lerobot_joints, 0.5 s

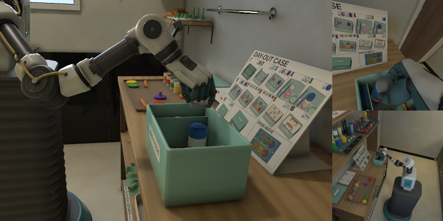R joints 38 42 90 29 -83 48, 585 -502 949, 24 25 -94, 72 -70 0, 28, tips 16 17 124, 15 76 126, 7 45 63, -10 43 56, -22 42 51. Torso joints 274. Base. Camera 310 -1200 1186, 24 91 -34, 97 -24 4
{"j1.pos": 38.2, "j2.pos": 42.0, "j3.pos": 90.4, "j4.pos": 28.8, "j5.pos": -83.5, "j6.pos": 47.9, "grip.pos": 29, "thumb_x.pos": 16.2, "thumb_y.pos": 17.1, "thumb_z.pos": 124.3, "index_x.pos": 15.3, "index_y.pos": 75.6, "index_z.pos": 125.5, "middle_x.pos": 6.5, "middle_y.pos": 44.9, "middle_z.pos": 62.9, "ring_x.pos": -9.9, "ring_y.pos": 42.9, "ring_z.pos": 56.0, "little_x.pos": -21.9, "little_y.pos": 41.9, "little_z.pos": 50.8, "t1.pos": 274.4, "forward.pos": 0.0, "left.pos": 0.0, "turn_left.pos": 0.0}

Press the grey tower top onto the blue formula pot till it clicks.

{"j1.pos": 35.9, "j2.pos": 41.0, "j3.pos": 88.0, "j4.pos": 27.9, "j5.pos": -79.2, "j6.pos": 47.4, "grip.pos": 14, "thumb_x.pos": 17.4, "thumb_y.pos": 35.5, "thumb_z.pos": 120.5, "index_x.pos": 17.1, "index_y.pos": 57.8, "index_z.pos": 122.2, "middle_x.pos": 6.5, "middle_y.pos": 44.9, "middle_z.pos": 62.8, "ring_x.pos": -10.1, "ring_y.pos": 43.2, "ring_z.pos": 56.0, "little_x.pos": -21.2, "little_y.pos": 41.0, "little_z.pos": 51.4, "t1.pos": 274.4, "forward.pos": 0.1, "left.pos": 0.3, "turn_left.pos": 0.0}
